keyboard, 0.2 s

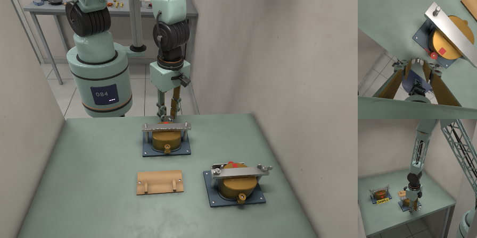R -8 582 624, 0 100 0, -78 0 -63, 42. Base. Camera 625, 4 69 72, 100 -6 0

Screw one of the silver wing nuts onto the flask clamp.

> a1 r18 q3 j4 x13
